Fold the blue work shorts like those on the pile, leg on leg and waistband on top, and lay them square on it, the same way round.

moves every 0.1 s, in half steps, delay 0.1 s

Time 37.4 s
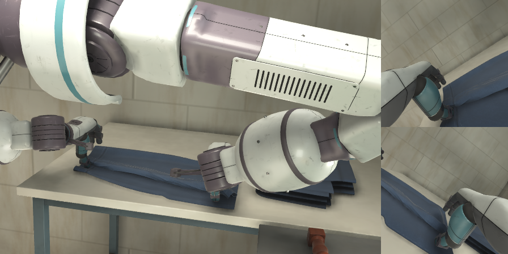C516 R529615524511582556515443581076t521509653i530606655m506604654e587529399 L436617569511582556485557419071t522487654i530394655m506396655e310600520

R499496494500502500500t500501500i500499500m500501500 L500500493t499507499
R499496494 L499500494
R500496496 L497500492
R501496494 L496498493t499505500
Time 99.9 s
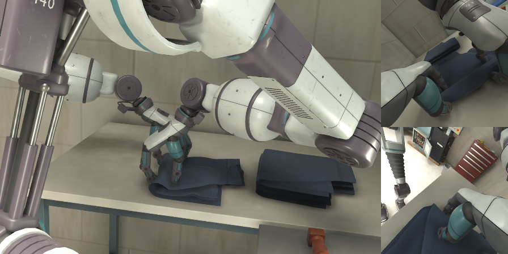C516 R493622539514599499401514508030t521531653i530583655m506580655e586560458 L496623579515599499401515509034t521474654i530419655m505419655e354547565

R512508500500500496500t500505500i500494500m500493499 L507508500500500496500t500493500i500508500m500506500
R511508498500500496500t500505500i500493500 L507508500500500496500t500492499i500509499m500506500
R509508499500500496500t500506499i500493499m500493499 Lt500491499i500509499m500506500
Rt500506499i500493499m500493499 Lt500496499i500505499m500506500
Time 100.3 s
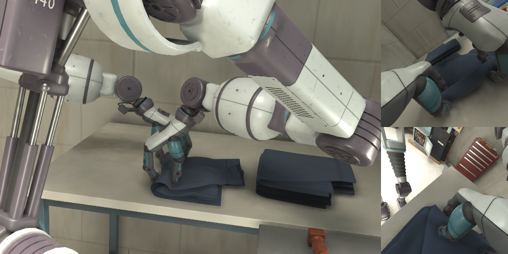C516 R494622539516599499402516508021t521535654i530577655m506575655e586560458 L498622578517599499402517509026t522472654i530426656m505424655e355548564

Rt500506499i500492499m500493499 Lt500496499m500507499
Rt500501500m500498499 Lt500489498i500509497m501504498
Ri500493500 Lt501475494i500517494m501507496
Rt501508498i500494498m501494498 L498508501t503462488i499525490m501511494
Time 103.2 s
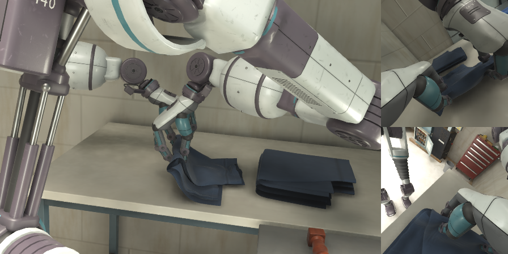C516 R501606539521598498403521508006t521540653i533565654m506567655e591551460 L504606578522598497403522508005t526461654i531434656m506436654e356545567

R518464496498500497500m500484492 L519462500
R520462497498500497500 L519462500501500497500
R518460498t505540484i498477489 L520460502
R521462499498502497500 L520460502501500497500
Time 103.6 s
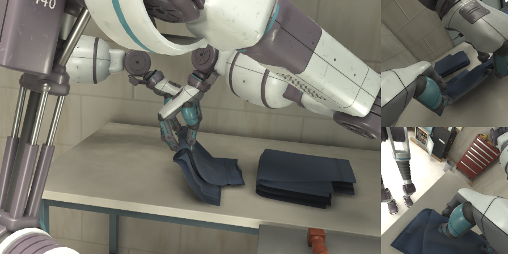C516 R505598538523597498403523508006t521539654i530565654m506566656e593546460 L508598577523597498403523508005t526461654i531434656m505436654e358544568

R522462498 L520460502
R522460498t505541483m501484492e517468501 L523458502499502498500
R522458498501500497500e516468499 L524456501498502497500
R525458499500500496500i499476489 L526456500
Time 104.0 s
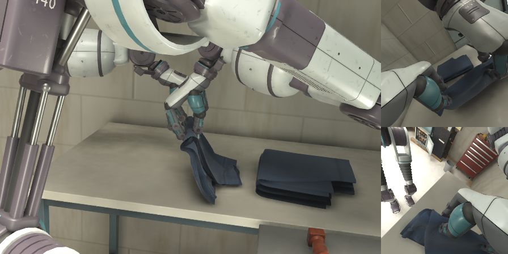C516 R509590538524597497404525509006t520539654i530565654m506566656e596541460 L512590577524597497403525508005t526461654i531434656m505437654e361544570

R525456499 L526454500501500497500
R525458499499502498500 L526456500501500497500
R525458499499502498500 L527456502
R525460499500502496500t506542483 L527458502501502497500
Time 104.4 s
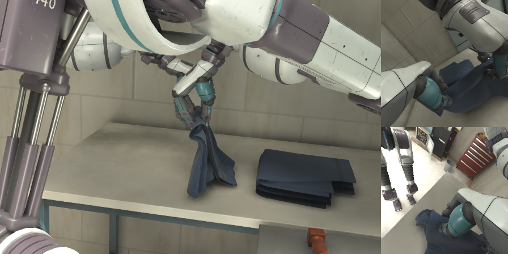C516 R514581538526596497404526509006t520539654i529564655m506566656e599536459 L517581577526596496404527509005t526461654i531435656m505437654e366544573

R525460499 L526460500501502497500e524492516
R523462500 L526460500501500497500
R523464500498500497500m501483492 L524462501501500497500
R523466500500502496500 L524464501500500496500
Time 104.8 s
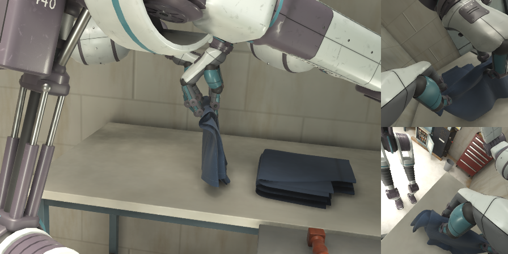C516 R519573538528596497405528510006t520539654i529564655m506566656e602531458 L523573577528596496404528509005t526461654i531435656m505437654e371543575

R523466500500502496500 L523466502
R521470499i499475488 L523468502501502497500
R522470501500500496500t506543482 L522468501501502497500
R522470501500502496500 L523470502
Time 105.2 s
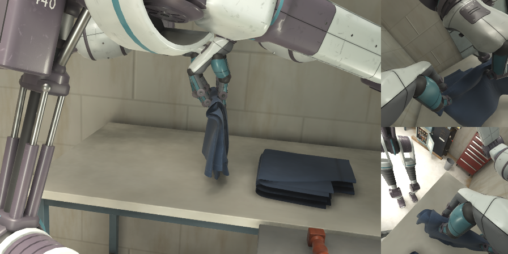C516 R524565537530595496405530510005t520539654i530564655m503565656e604526457 L528566577530595496405530510005t526461654i531435656m505437654e377543578

R522470501 L523470502500500496500
R520472502498502497500 L523472502
R520474502e507474500 L523472502501502497500
R520472502500500496500m504483491 L521472503501502497500
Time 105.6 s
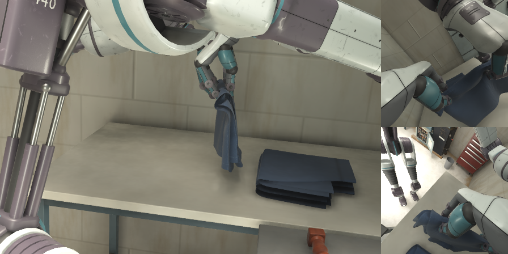C516 R529560538532595495406532511005t520539654i530565655m503565656e605523457 L532560577532595495406532510005t526461654i531435656m505437654e380543579

R516480499 L515482502
L507490500501500497500
R502498499 L502496499
hold
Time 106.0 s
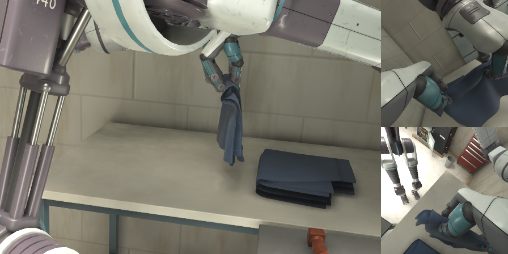C516 R532556538533594495407534511005t520540654i530565655m502565656e606519457 L536556577533594495407534511005t526461654i531435656m505437654e384543580

hold
hold
hold
hold
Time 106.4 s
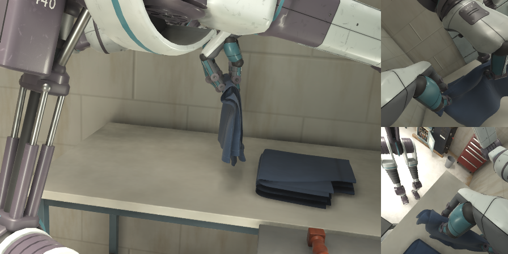C516 R532556538534594495407534511005t521540654i530565655m502565656e606519457 L536556577534594495407534511005t526461654i531435656m505437654e384543580

hold
hold
hold
hold
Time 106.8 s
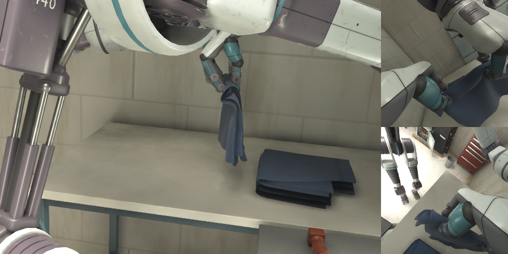C516 R532556538534594495407534511005t521540654i530565655m502565656e606519457 L536556577534594495407534511005t526461654i531435656m505437654e384543580

hold
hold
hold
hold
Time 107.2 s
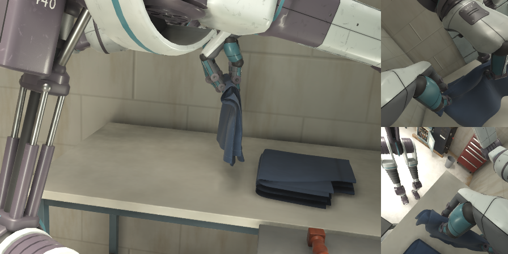C516 R532556538534594495407534511005t521540654i530565655m502565656e606519457 L536556577534594495407534511005t526461654i531435656m505437654e384543580

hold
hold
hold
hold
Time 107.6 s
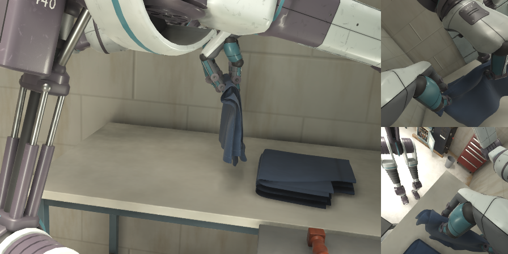C516 R532556538534594495407534511005t521540654i530565655m502565656e606519457 L536556577534594495407534511005t526461654i531435656m505437654e384543580

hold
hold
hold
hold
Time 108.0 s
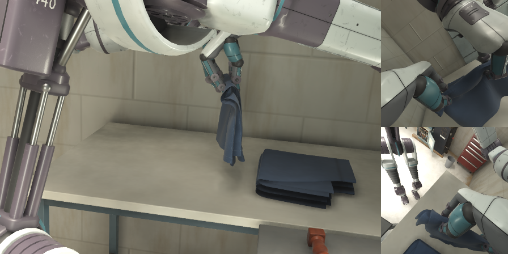C516 R532556538534594495407534511005t521540654i530565655m502565656e606519457 L536556577534594495407534511005t526461654i531435656m505437654e384543580

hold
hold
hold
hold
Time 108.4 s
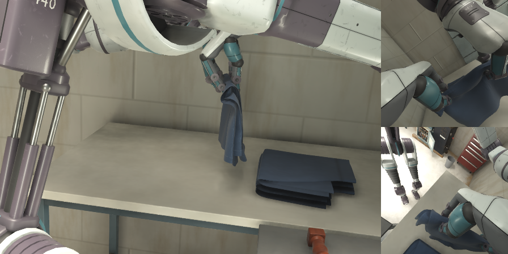C516 R532556538534594495407534511005t521540654i530565655m502565656e606519457 L536556577534594495407534511005t526461654i531435656m505437654e384543580

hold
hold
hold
Ri498474488
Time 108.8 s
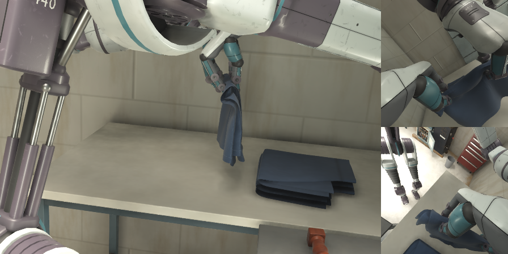C516 R532556538534594495407534511005t521540654i530565655m502565656e606519457 L536556577534594495407534511005t526461654i531435656m505437654e384543580

hold
hold
hold
hold
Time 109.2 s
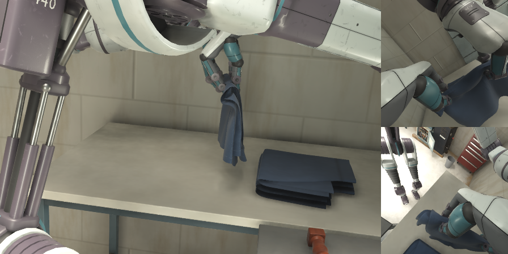C516 R532556538534594495407534511005t520540654i530565655m502565656e606519457 L536556577534594495407534511005t526461654i531435656m505437654e384543580

R502498499 L503498501
R513494502 L514494503
R524488501501502497500 L527490502
R534486502 L537488503
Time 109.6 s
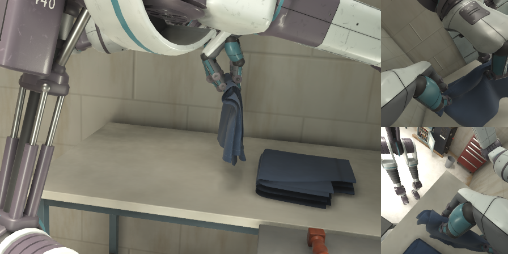C516 R533555538534594495407534511005t520539654i530565655m502565656e606519456 L537556578534594495407534511005t526461654i531435656m505437654e385543581

R539488502 L542488502501502497500
R540490501 L542488502
R540490501501502497500 L542488502
R542490502 L544490503
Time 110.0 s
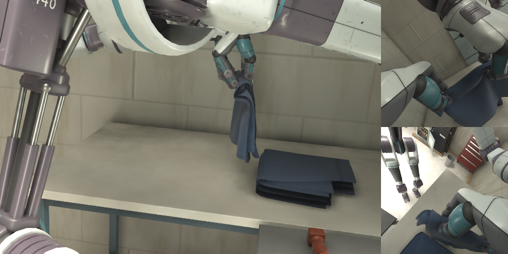C516 R541553538534594495407535512005t520539654i530565655m502565656e608517453 L546553578535594495407535512005t526461654i531435656m505437654e393544582

R543494501501502497500 L549494503501502497500
R549496503501502497500 L552496500
R555498501 L555498501501502497500
R559498501501502497500 L562496501
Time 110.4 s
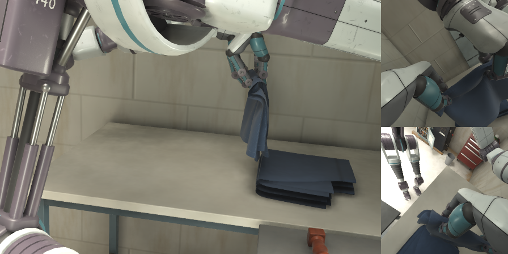C516 R550552539536593495408536513005t520539654i530565655m502565656e609516449 L556552578536593494408536513005t526461654i531435656m505437654e404545583

R561498500501504497500 L567498501501502497500e563498503
R566498499 L571498501
R571498501499502498500 L572498502501502497500
R573498499499502498500e509486476 L575498500
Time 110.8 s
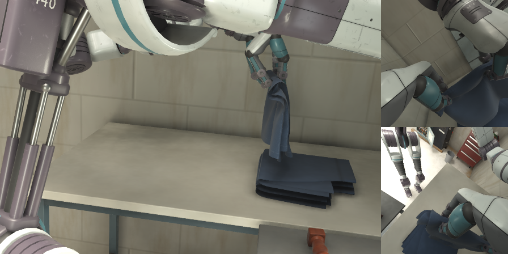C516 R565552539536593494408537515005t520539654i530565655m502565656e611515443 L572552578537593494408537515005t526461654i531435656m505437654e420545583

R575498500500504496500e509484476 L577500502501502497500
R575498500e510486478 L578498501
R573500499 L577498499501502497500
R572500498501502497500 L576498497501502497500
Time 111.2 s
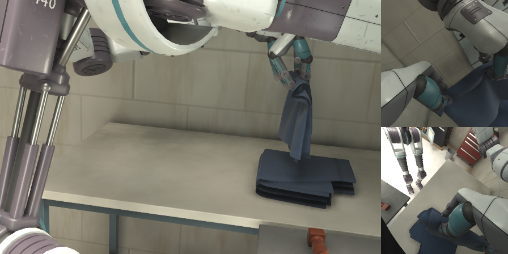C516 R579552539538592493409538516005t520539654i530564655m502565656e613513439 L586552578537593493409538516005t526461654i531435656m505437654e432545582

R572498498 L574494498
R569498497500502496500 L570498499501502497500
R564500498 L567502498501502497500
R560500498500504496500 L562498497501502494500
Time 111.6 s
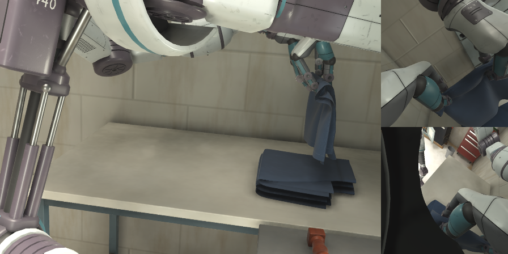C516 R593551538539592492410539517005t520539654i530565655m502565656e614512436 L601552577538592492410539517005t526461654i531435656m505437654e447543579

R554500497 L556498496
R551500494 L552500496
R549498495e503488489 L552498496e547482485
R549500495501502497500 L553498495501500497500e547482485
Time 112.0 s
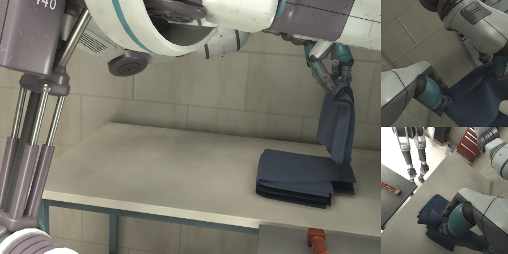C516 R605551537540591492410540518005t520540654i530565655m502565656e614511434 L613552576540591492410540518005t526461654i531435656m505437654e459542575

R551502494 L552500493501502497500
R548506494 L548506494
R545502493 L546502495
R539500495 L542498495501500497500
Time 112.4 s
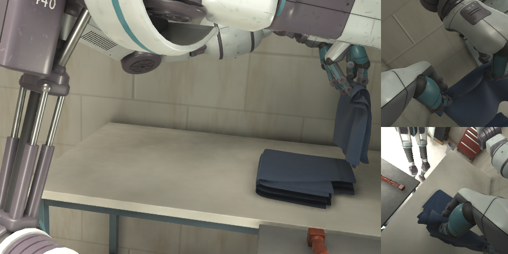C516 R615552536540591491411541519005t520540654i530565655m502565656e615510432 L623552575540591491411541519005t526461654i531435656m505437654e468539572

R532502494501502497500 L533502496
R521504496 L524504497
R513504499 L514504500501500497500
R504510500498500497500 L504510502
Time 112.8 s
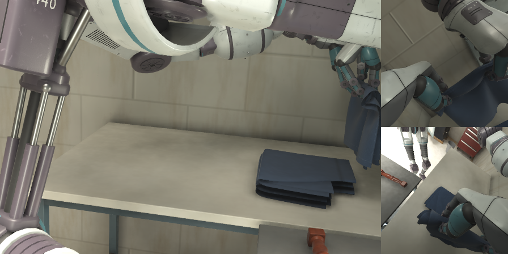C516 R621553535541591492411542520005t520540654i530565655m502565656e615510431 L630553574541591491411542519005t526461654i531435656m505437654e476537568

R497516502 L495516503500500496500
R489522502500500496500 L490522504
R485528502500500496500 L486528504500500496500
R482530502500500496500 L485530502
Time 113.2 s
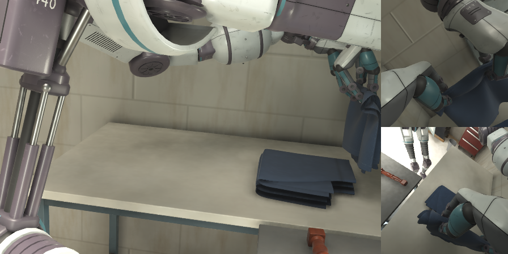C516 R620556536543590491412544519005t520539654i530565655m502565656e615511431 L629557575543590491412544519005t526461654i531435656m505437654e475540567

R482530502500500496500 L483532503
R480530503 L482530504498502497500
R479530504e498506501 L478528507
R475530506499502498500 L475530506501500497500
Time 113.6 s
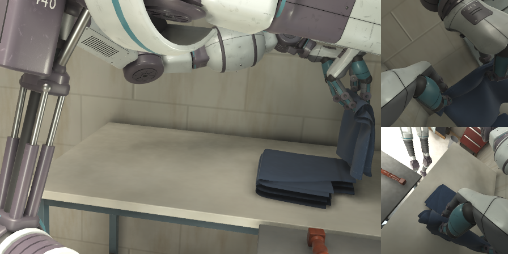C516 R617563536545589490413546519005t520540654i530565655m502565656e614514432 L626563575545589490413546519005t526461654i531435656m505437654e471545567

R473528505500500496500 L474526507501500497500
R470530505 L471530506
R469532503501500497500 L468532506498500497500e464524506
R470530505 L468530506
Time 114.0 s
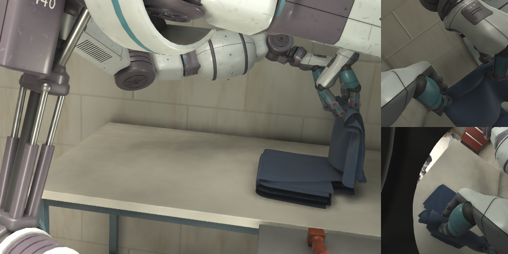C516 R611569538546588490414547519005t520540654i530565655m502565656e614516433 L620569577546588490414547519005t526461654i531435656m505437654e465550567

R468532506499500498500 L469534507
R468534506499500498500 L469534507501500497500
R468536506 L469538507
R468538506 L466540507
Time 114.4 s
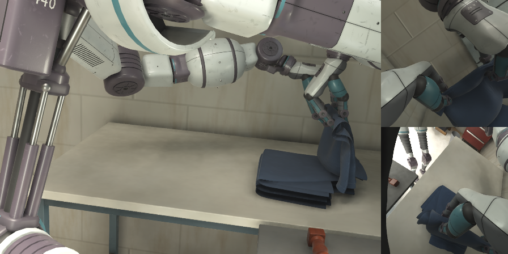C516 R604577539548587489415549519005t520539654i530565655m502564656e612520435 L613577578548587490415549519005t526461654i531435656m505437654e456556568

R465538505 L466538507499500498500
R465542505501500497500 L466540507
R465542505 L465542508
R465540505e493514511 L466540509
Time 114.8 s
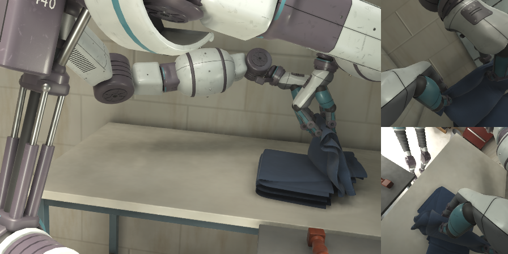C516 R599584540549587490415550519005t520539654i530565655m502564656e611523436 L607584579548587490415549518005t526461654i531435656m505437654e451561567

R466538507 L468538508
R469536507 L469536507
R470536505 L469536507
R470534505499500503500 L471536506
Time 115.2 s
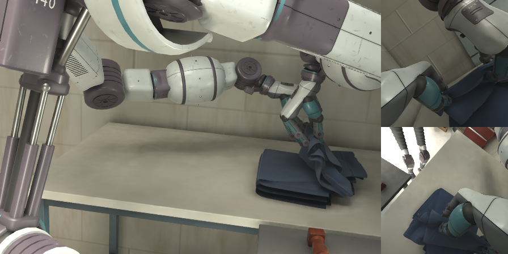C516 R592592542549587489415550519005t521539654i530565655m502564656e610527438 L600592581548587490415549518005t526461654i531435656m505437654e445565566

R471532506 L472532508501500502500
R471532506501500502500 L472534508
R473530505501500502500 L472530508501500502500
R474528504502500503500 L474526507499502503500e479504504
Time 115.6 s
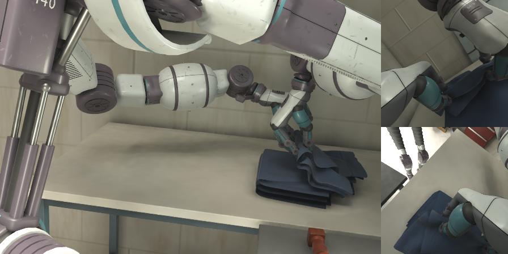C516 R585599543547587490415549519005t521540654i530565655m502564656e607532441 L594599582547588490414548518005t526461654i531435656m505437654e438569565

R476526503 L475524506500502504500
R479522504500502504500 L479520508
R482518504 L483520506502500503500
R483516503500500504500 L484518505
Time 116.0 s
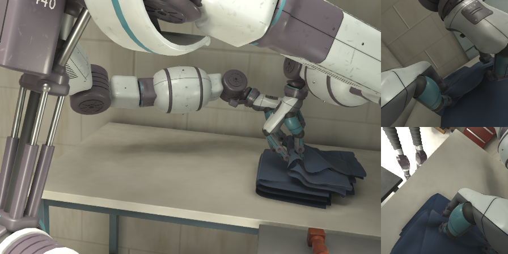C516 R581603544545589490414546520005t521540654i530565655m502564656e606534442 L589604583545588490414547519005t526461654i531435656m505437654e435569566

R485514502 L484514505500500504500
R487512501502500503500 L486512504
R489510502 L489508505
R494508501 L492506503501500502500
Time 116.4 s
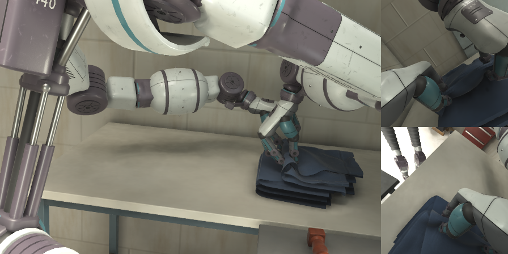C516 R578606545543590491413544520005t521540654i530565655m502564656e605536442 L586607584544589490413545519005t526461654i531435656m505437654e433570566

hold
L499500503
hold
hold
R496500500499500503500 L497500502501500502500
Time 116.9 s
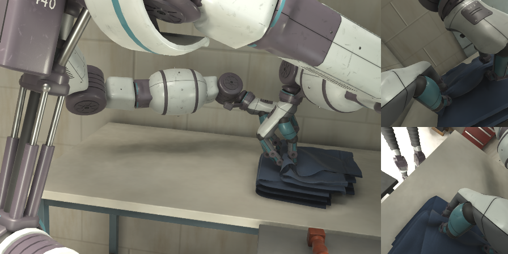C516 R577607545543590491413544520005t521540654i530565655m502564656e605537442 L586607584543590490412544519005t526461654i531435656m505437654e432570566

R491500501501500506500 L493502504501498506500
R489500502500500507500 L489502505503498508500
R489500502500500507500e502498499 L489502505503500508500
R488502500500500507500 L489502505501500506500
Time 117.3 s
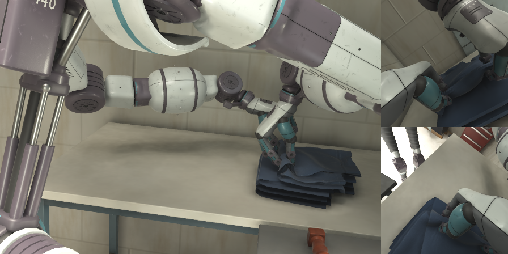C516 R576607545540591491411541520005t521540654i530565655m502565656e605538442 L584608584540591492411541519005t526461654i531435656m505437654e431569567

R491504501503500508500 L492502505501500506500
R491504501503500508500 L493502504503500508500
R491504501501500506500i499473487 L493502504503500508500
R491504501501500506500 L492504503503500508500
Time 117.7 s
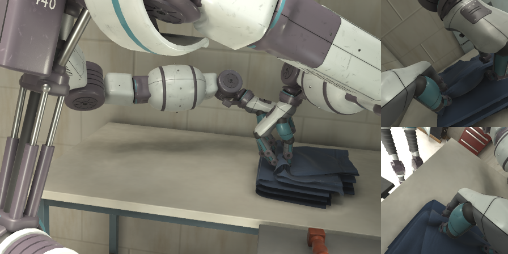C516 R573608546535593492409536520005t521540654i529565655m502565656e605538442 L582608585535593493409536520005t526461654i531435656m505437654e431567569

R493506500501500506500 L490506504501500506500
R493506500501500506500 L493506504501500506500
R493506500501500506500 L493508504503500508500
R496506500501500506500 L497506502501500506500
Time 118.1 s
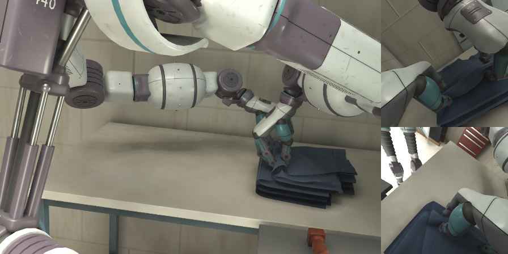C516 R572609546532594493408533520005t520540654i529565655m502565657e604539441 L581609585532594493408533520005t526461654i531435656m505437654e430566569

hold
L498506504
hold
Rt506542483 Li497529487
R497500499499500503500t504530489i500485493m504493494 L498502504t499471490i498517493m501502498
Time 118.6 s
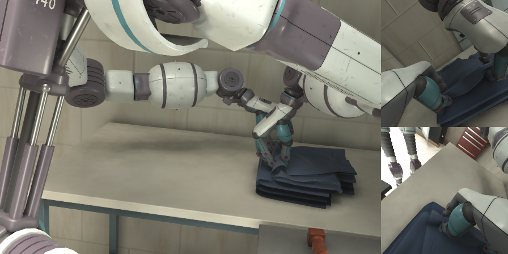C516 R572609546531595493407531520005t520540654i529565655m502565657e604540441 L580609585531595494407531520005t526461654i531435656m505437654e431565570

R497496499t501499499i501517502m503517500 L498498504500500504500t497501498i499488500m500485500
R496494500500500504500t501473500i500538501m502533500 L496494505501500506500t496526500i500462500m500460502
R496492500t501465500i499539499m501542499 L498490504t496534499i499458498m500457499
R497492502500500504500t501463498i499529497m502531497 L498492501500500504500t497536499i499465497
